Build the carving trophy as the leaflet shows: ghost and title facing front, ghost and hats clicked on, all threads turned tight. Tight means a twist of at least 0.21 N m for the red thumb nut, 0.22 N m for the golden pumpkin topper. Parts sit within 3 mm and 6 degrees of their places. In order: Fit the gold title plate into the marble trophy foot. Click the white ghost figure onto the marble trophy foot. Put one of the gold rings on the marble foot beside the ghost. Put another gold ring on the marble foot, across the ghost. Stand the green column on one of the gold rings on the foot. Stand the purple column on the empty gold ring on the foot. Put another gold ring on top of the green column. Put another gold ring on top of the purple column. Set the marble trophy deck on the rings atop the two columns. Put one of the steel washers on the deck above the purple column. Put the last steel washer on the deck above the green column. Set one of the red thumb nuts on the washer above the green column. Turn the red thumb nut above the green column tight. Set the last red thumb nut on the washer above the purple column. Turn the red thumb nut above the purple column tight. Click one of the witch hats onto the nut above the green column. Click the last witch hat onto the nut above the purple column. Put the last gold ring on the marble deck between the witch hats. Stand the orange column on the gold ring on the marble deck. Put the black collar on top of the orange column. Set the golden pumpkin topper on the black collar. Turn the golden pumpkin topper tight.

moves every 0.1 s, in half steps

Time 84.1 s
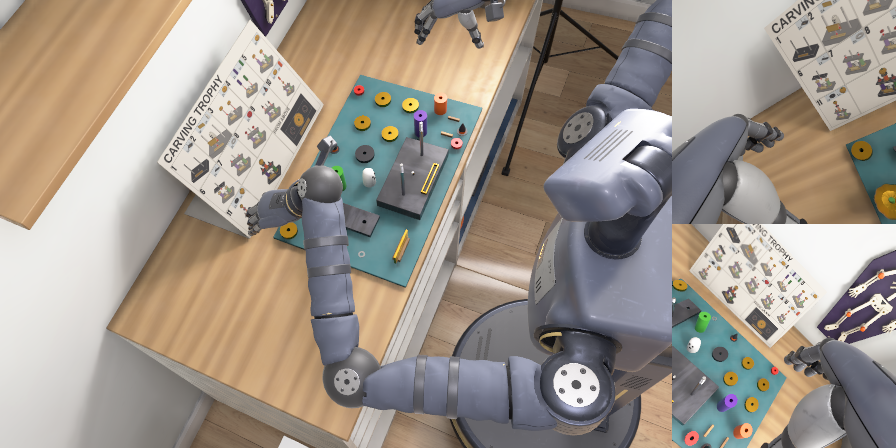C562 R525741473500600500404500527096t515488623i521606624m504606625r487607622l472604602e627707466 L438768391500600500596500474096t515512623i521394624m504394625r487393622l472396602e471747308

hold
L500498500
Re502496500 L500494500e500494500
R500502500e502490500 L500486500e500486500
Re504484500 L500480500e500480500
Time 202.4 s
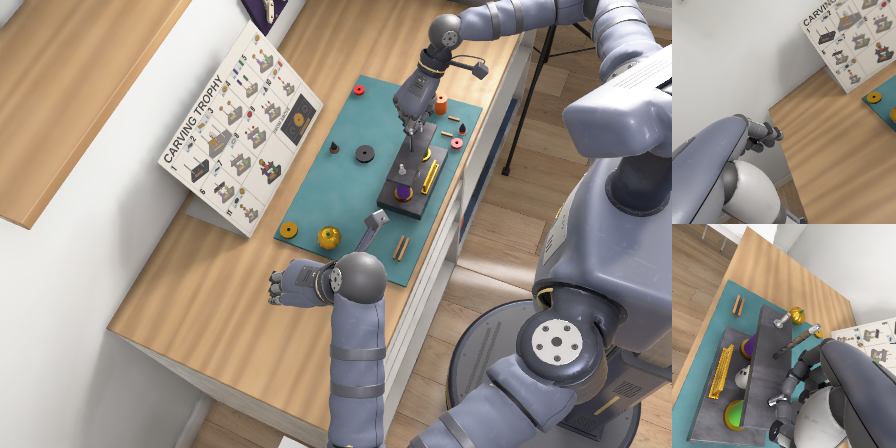C562 R507791457498600501432499427001t517535606i519557607m507544567r490542559l479540554e601737484 L458738341500600500590500457096t515512623i521394624m504394625r487393622l472396602e478722256

R500522500l500500501e498500500
R502512500i500498500
hold
R500502500
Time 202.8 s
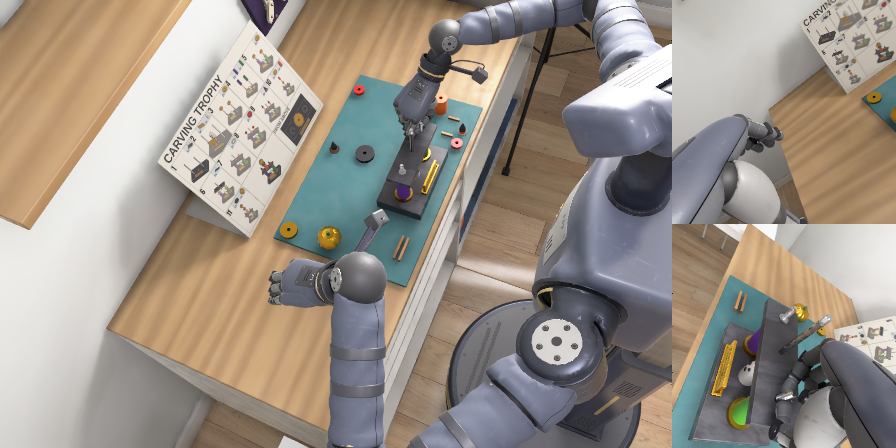C562 R507794457498600501432499427000t517535605i519556607m507544567r490541560l479540555e600737484 L458738341500600500590500457096t515512623i521394624m504394625r487393622l472396602e478722256

Rm500500501
R500500500t500501500
Ri500499500
R500498500t500499500i500501500m500500499
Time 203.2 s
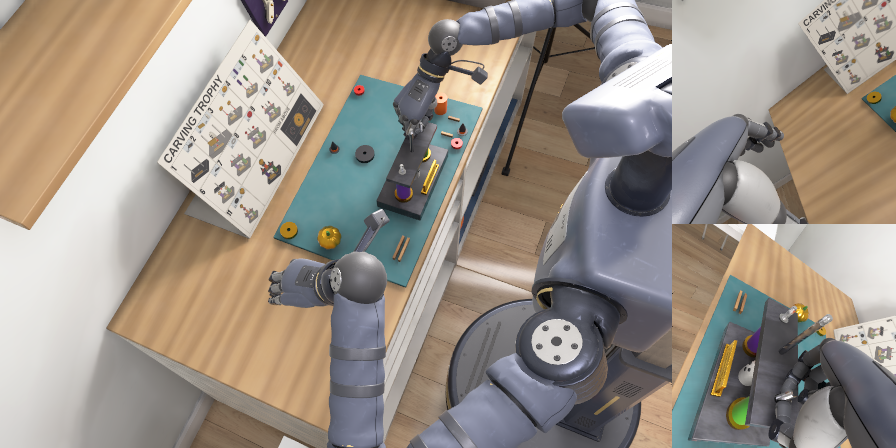C562 R507794457498600501432499427000t517535606i519556607m507544568r490541560l479540555e600737484 L458738341500600500590500457096t515512623i521394624m504394625r487393622l472396602e478722256

Rt500498500i500502500
R500498500t500496501i500503500
Rt500495500i499504500
Rt499489500i498512500m500500503r500500502l500500502
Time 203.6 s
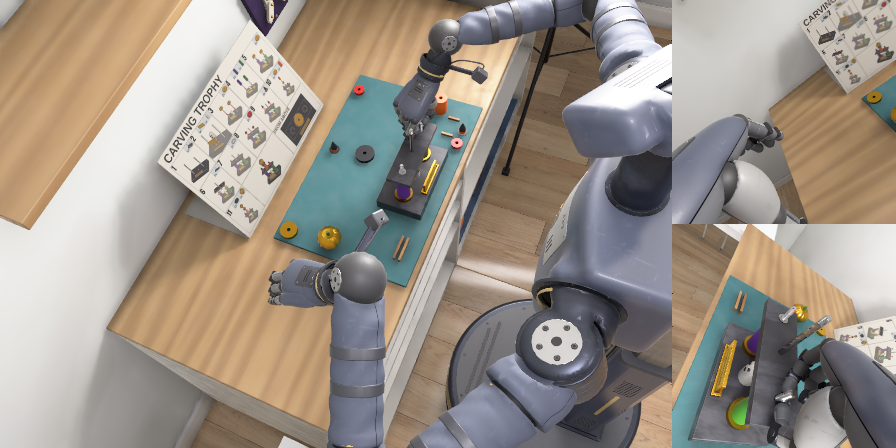C562 R507794457498600501432499427005t517532606i518559607m507544567r490541560l479540555e600737484 L458738341500600500590500457096t515512623i521394624m504394625r487393622l472396602e478722256

Rt499489501i498514500m500500505r500499503
Rt499491502m500500506r500498503
Rt500496500r500499503l500500502
Ri500502500
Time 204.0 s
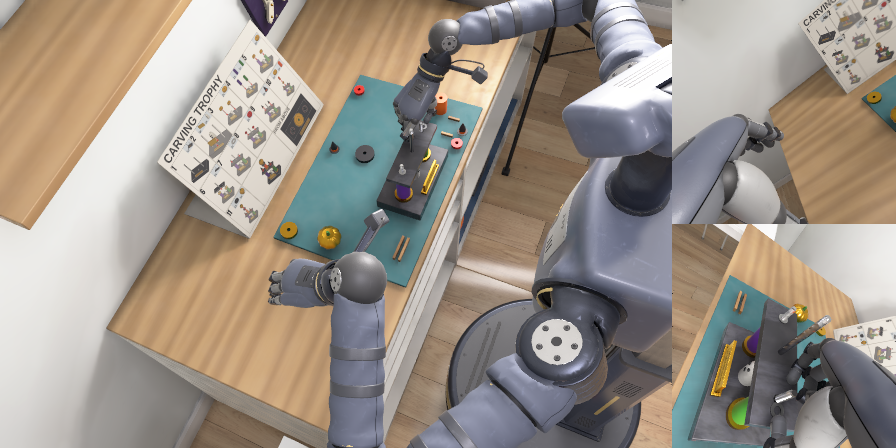C562 R507794457498600501432499427022t516521607i517573607m507544573r490539564l478540557e600737484 L458738341500600500590500457096t515512623i521394624m504394625r487393622l472396602e478722256

Rm500500501
R500488500r500501502l500500501
R500472500t500501500i500498500l501499502
R500464500t500505500i500495500r500500501
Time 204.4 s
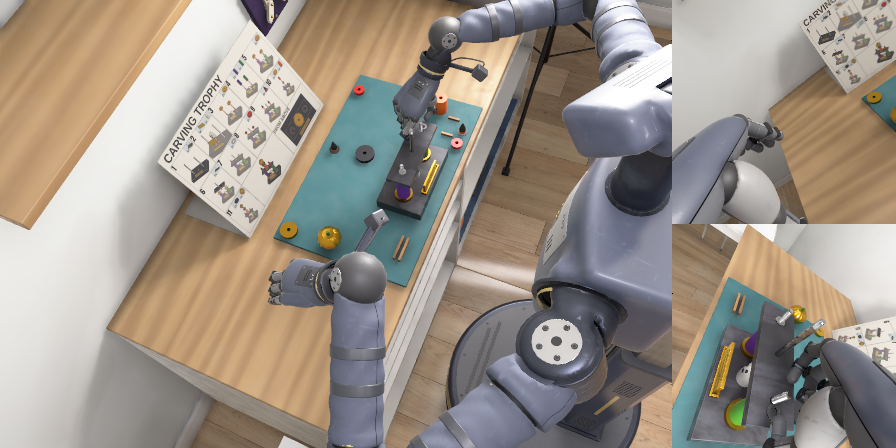C562 R507791457498600501432499427023t517521606i517573607m507544574r490540566l478540559e601736485 L458738341500600500590500457096t515512623i521394624m504394625r487393622l472396602e478722256

R502466500
R502478500500512500500i500496500
R502490502500528500500t500502500i500498500
R504498504498544500500
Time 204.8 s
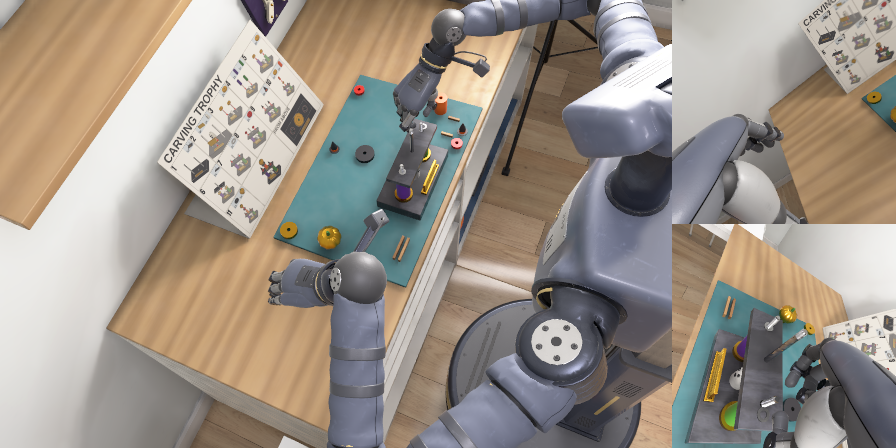C562 R507786457498600501425499434015t517526606i517568608m507544574r490540566l479539560e603733485 L458738341500600500590500457096t515512623i521394624m504394625r487393622l472396602e478722256

R506500504498554498500t500498500i500498500l500500499
R506500504500558498500t500498500i500499500
R504498506500558500500t501500500
R506498506498560500500t500504499i500497499m500500498r500501498l500500498
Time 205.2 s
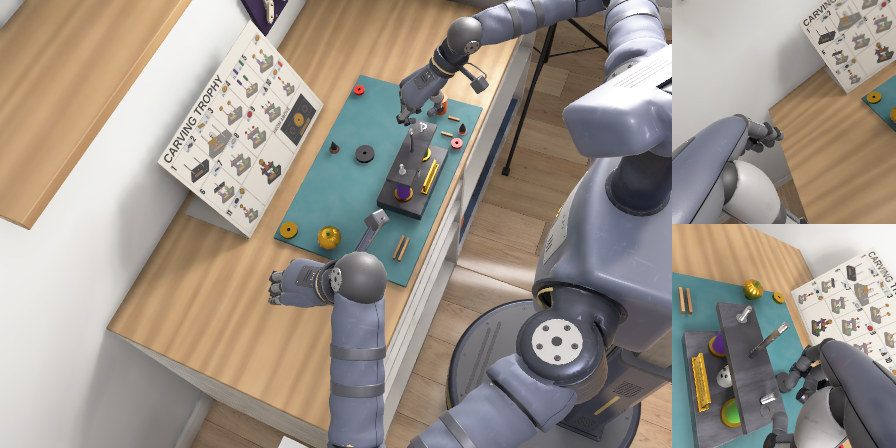C562 R509786459499600501405500469016t517525606i517567608m507544574r490540566l479539559e608730485 L458738341500600500590500457096t515512623i521394624m504394625r487393622l472396602e478722256

R506498504498560500500t500500501i500501500m499500500r500500499l500500499
R504498504498560500500t500501500i500501500r500500501l500500501
R502500504498560500500m500500502r500500501
R502500504500552500500t500501500
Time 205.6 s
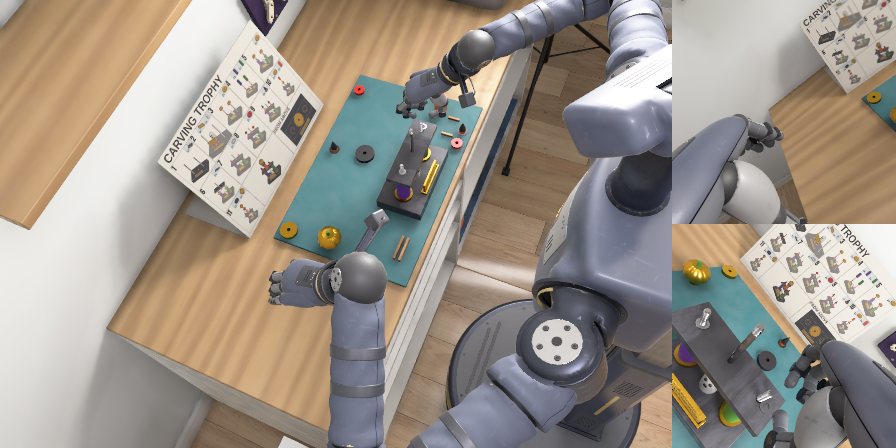C562 R510786460500600500401500513014t517527606i517567607m506544574r490540566l479539559e609731485 L458738341500600500590500457096t515512623i521394624m504394625r487393622l472396602e478722256

R502498504500542500500
R500498502500526500500
R500500500
hold
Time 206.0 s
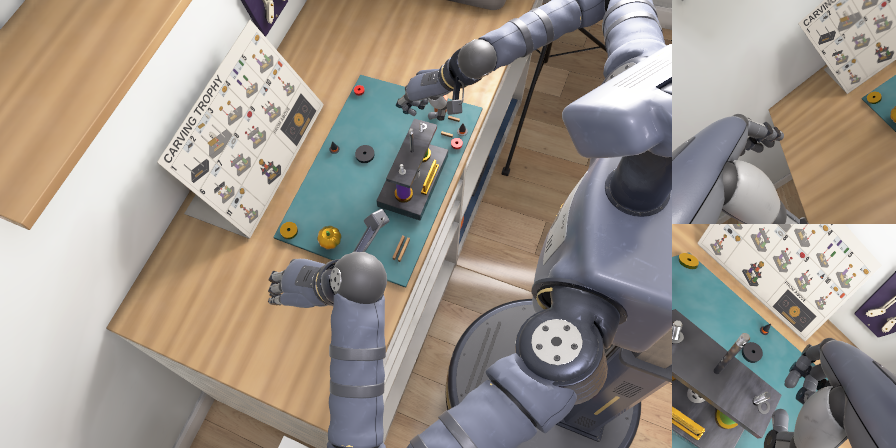C562 R510786460500600500406500533014t517527606i517567607m506544574r490540566l479539560e608733484 L458738341500600500590500457096t515512623i521394624m504394625r487393622l472396602e478722256

R500500500500500500500
hold
R500500500
R502514498
R502534498500500498500
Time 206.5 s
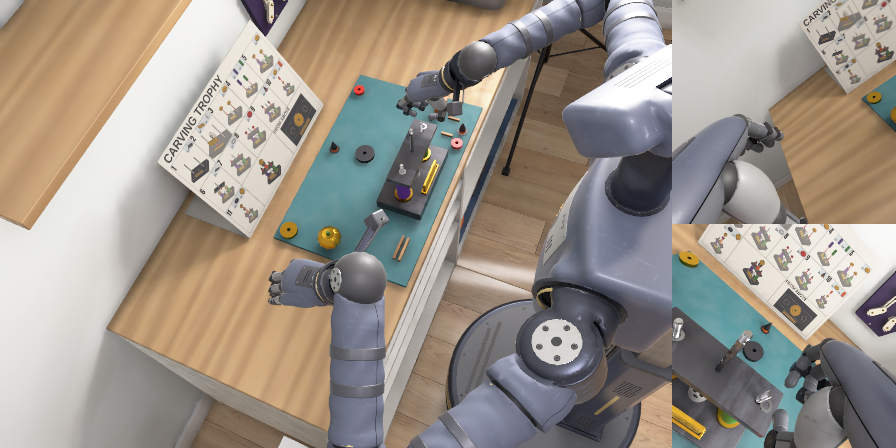C562 R510788460500600500406500533014t517527606i517567607m506544574r490540566l479539560e608733484 L458738341500600500590500457096t515512623i521394624m504394625r487393622l472396602e478722256

R502542498
R500538498t500502500i500499500
R500526498t500510500i501490500
R500512500t500502500i500498500m500500499
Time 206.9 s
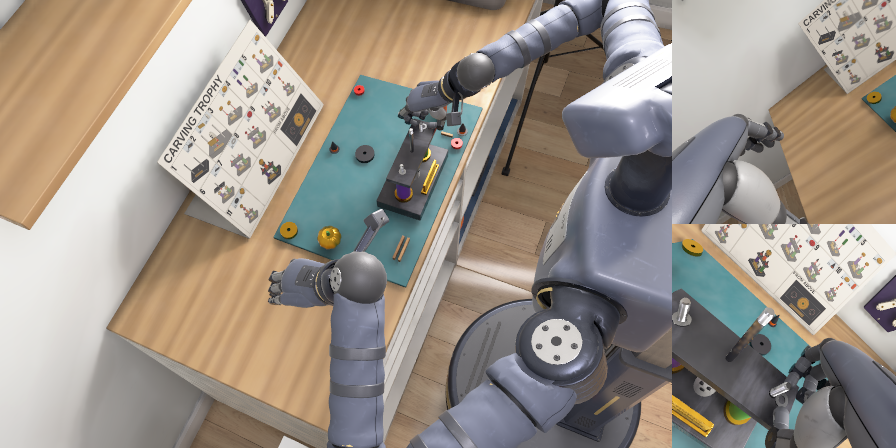C562 R510794460500600500406500533006t517532607i518562607m506544574r490540566l479539560e607737484 L458738341500600500590500457096t515512623i521394624m504394625r487393622l472396602e478722256

Rt500503499i500497499m500500497r500500497l500500497
Rt501502499i500499499l501500497
Rt501502499m500500497r500500497
Rm500500497r500500497l501501498
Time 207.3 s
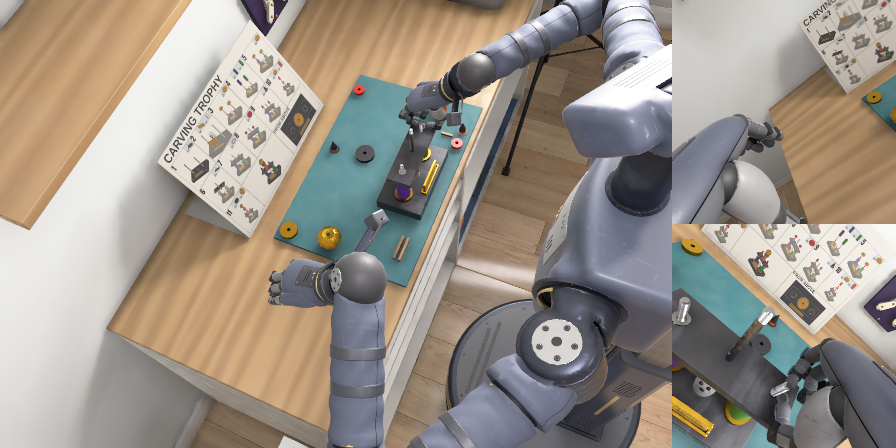C562 R510795460500600500406500533004t518534605i518561606m507544571r490540563l479539557e607737483 L458738341500600500590500457096t515512623i521394624m504394625r487393622l472396602e478722256

Rt500502499i500498500m500500497r500500497l500500498
Ri500498500m500500497r500500497l500500498
Rm500500497r500500497l500500498
R502496500t500502500i500497500m500500497r500501498l500501498
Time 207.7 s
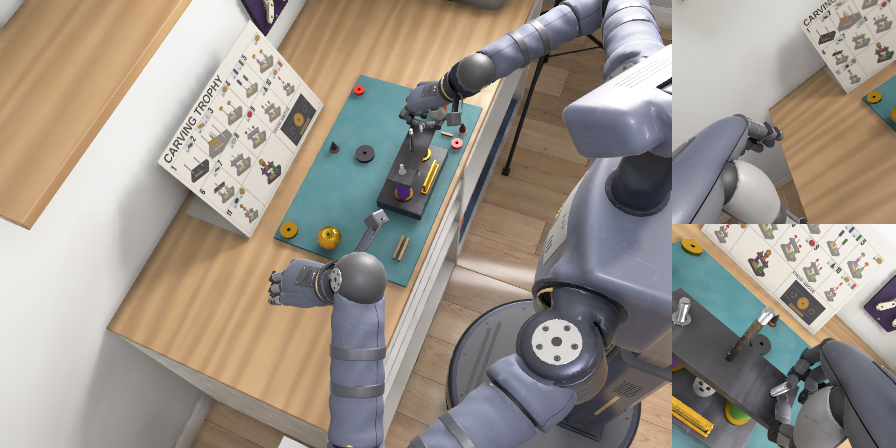C562 R510795460500600500406500533003t518535605i518561607m507544567r490540559l479540554e607737484 L458738341500600500590500457096t515512623i521394624m504394625r487393622l472396602e478722256

R502488500m500500497
R500476502m500501498r499501499l500501499
R500468502r499501499
R500466500i500498499m500500501r500501500
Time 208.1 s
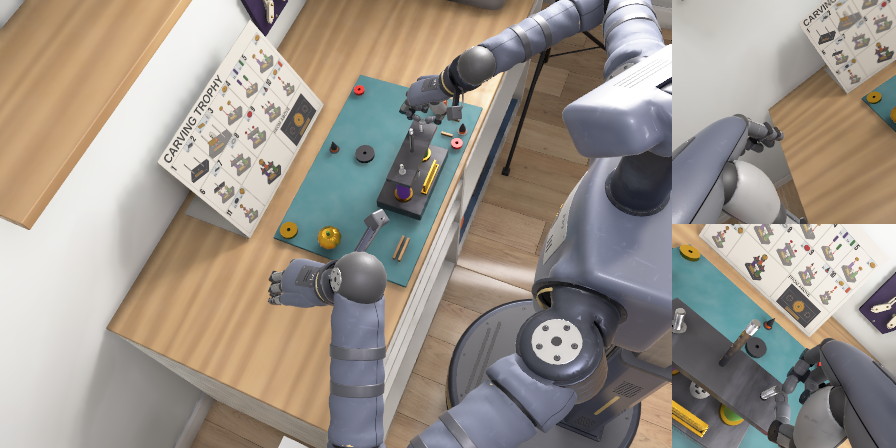C562 R510789460500600500406500533003t518534606i518560608m507545565r490541558l478541553e608735484 L458738341500600500590500457096t515512623i521394624m504394625r487393622l472396602e478722256

R500468498m500499502r500500501l500500501
R500476500r500500502
Rm500500502l501499502
hold
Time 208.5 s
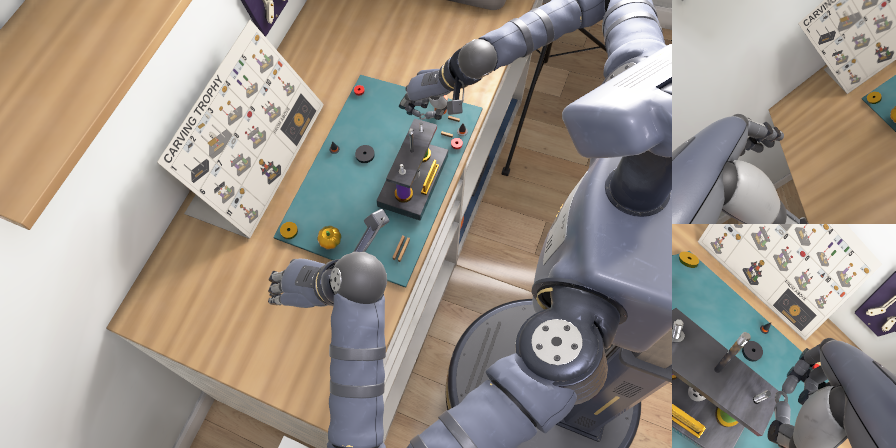C562 R510785460500600500406500533002t518535606i518560607m507544567r490541560l479540555e608733484 L458738341500600500590500457096t515512623i521394624m504394625r487393622l472396602e478722256

hold
R496502494
R495504486e490504501
R495504486
R495502490
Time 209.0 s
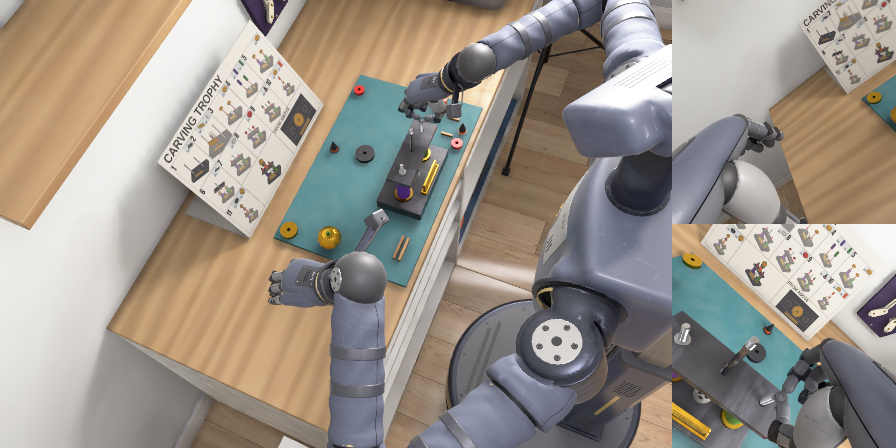C562 R509786458500600500406500533003t518535606i518560608m507544568r490541560l479540555e606734484 L458738341500600500590500457096t515512623i521394624m504394625r487393622l472396602e478722256

R496504494
R498504496
R500504500
hold
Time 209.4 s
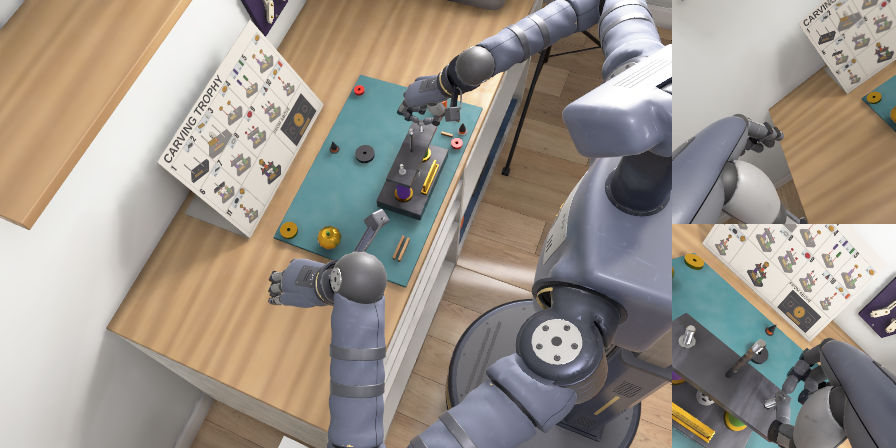C562 R509787457500600500406500533003t518535606i518560608m507544568r490541560l479540555e605735484 L458738341500600500590500457096t515512623i521394624m504394625r487393622l472396602e478722256

hold
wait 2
R502502498
hold
R500502500
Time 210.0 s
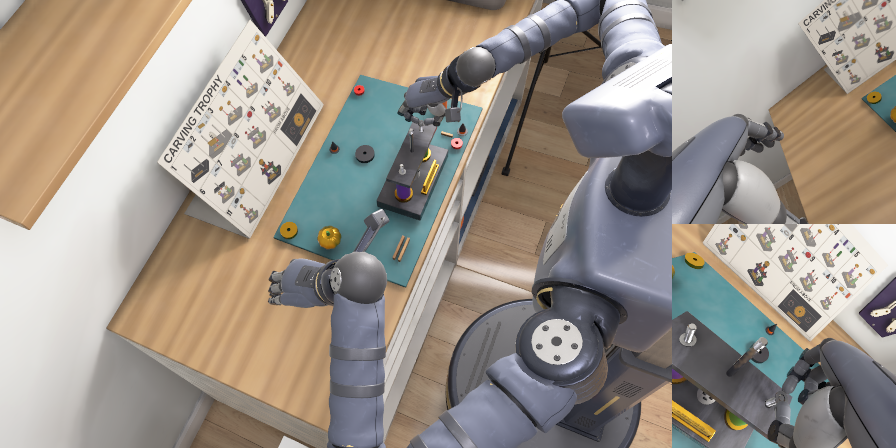C562 R509787457500600500406500533003t518535606i518560608m507544568r490541560l479540555e605735484 L458738341500600500590500457096t515512623i521394624m504394625r487393622l472396602e478722256

R500502500
R500504500
hold
hold
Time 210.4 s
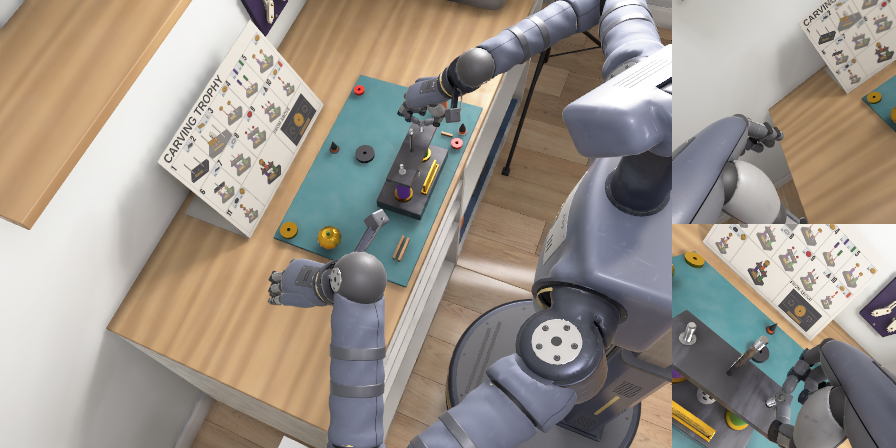C562 R509788457500600500406500533002t518535606i518560608m507544568r490541560l479540555e605735484 L458738341500600500590500457096t515512623i521394624m504394625r487393622l472396602e478722256

hold
R500502500
R500506500
R500512500
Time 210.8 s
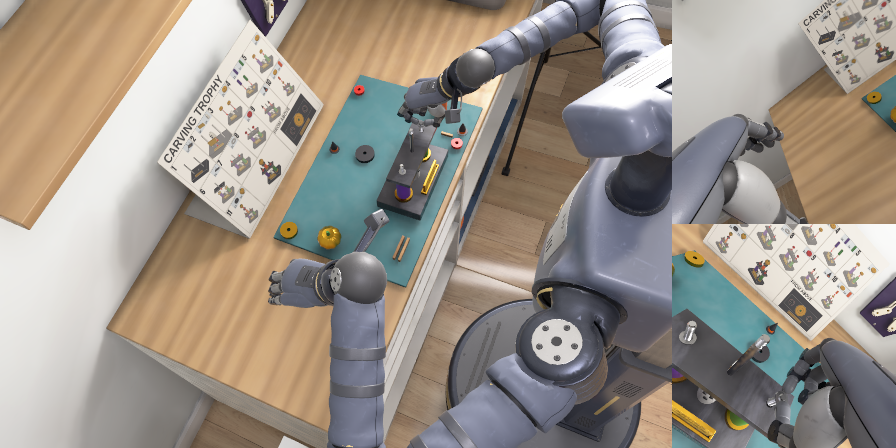C562 R509789457500600500406500533002t518535606i518560608m507544568r490541560l479540555e605736484 L458738341500600500590500457096t515512623i521394624m504394625r487393622l472396602e478722256

R500516500
R500520500
R500520500
R500518498
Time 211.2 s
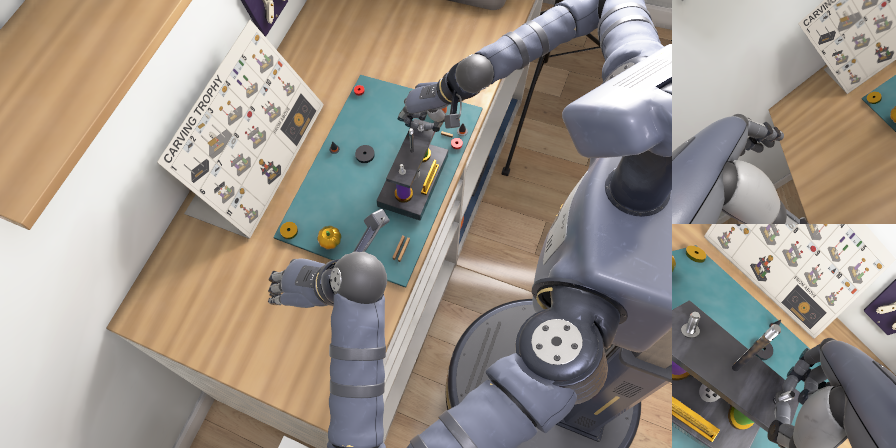C562 R509793457501600500406500533002t518535606i518560608m507544568r490541560l479540555e605737484 L458738341500600500590500457096t515512623i521394624m504394625r487393622l472396602e478722256

R500514500
hold
hold
hold
Rt500501500i500499500
